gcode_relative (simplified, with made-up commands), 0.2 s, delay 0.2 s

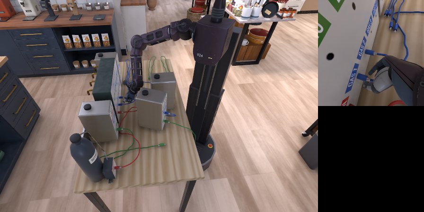R 401 -453 940, 80 -17 -58, -58 -47 -66, 12, tips 13 22 104, 13 56 105, 6 37 62, -8 34 55, -18 34 49. Base. Camera 1024 262 1830, -59 -38 -71, -54 84 0

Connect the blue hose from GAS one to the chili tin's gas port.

G91 G1 X-5.6 Y1.0 Z5.0 A0.0 B0.0 C0.0 S15.3
